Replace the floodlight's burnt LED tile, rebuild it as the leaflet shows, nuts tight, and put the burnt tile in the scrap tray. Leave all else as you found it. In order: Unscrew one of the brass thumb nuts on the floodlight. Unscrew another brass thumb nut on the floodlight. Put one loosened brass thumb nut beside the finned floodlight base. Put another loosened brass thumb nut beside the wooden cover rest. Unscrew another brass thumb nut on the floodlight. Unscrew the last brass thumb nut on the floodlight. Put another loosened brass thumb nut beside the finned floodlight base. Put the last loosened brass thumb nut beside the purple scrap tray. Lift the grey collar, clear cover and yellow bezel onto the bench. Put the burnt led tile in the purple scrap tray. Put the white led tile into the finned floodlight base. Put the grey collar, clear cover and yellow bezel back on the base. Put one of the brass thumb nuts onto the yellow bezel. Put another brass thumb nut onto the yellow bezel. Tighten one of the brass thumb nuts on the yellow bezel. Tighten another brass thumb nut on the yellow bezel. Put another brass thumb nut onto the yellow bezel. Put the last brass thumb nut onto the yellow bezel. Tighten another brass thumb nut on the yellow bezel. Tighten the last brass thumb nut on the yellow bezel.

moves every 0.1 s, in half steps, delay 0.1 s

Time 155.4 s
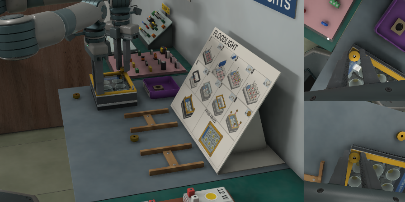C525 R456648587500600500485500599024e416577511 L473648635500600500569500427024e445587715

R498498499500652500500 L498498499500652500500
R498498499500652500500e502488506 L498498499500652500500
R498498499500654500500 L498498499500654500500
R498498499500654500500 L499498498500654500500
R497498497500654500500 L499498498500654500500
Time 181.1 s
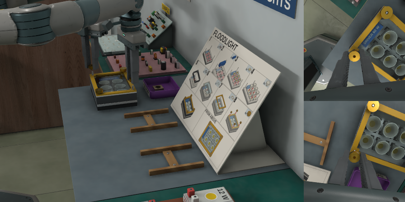C525 R484644593500600499456500590024e422577534 L445644628500600500587500450024e446575713

R496522499 L498518499
R498520499 L496516499
R497516497 L498514499
L498510499
R498504499
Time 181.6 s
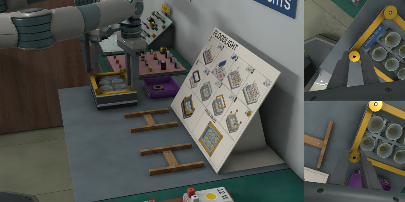C525 R484648593500600500456500590024e423579534 L446648628500600499587500451024e446577713

hold
R498502499
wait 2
R498502499500544500500 L498500499502544499500
R498502499500588500500 L498500499502590499500e502502499
R498502499502628499500 L498500499502628499500
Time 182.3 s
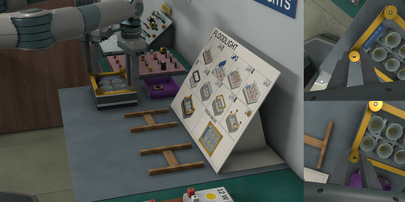C525 R484648593500600500464500593024e423579534 L446648628500600500582500443024e446578713

R498502499501644498500e501492502 L498500499500644500500
R498502499499650498500 L498500499500650500500
R498500499500652500500 L498500499500652500500e501508502
R498500499500654500500 L498500499500654500500
R498500499502654499500 L498500499500654500500
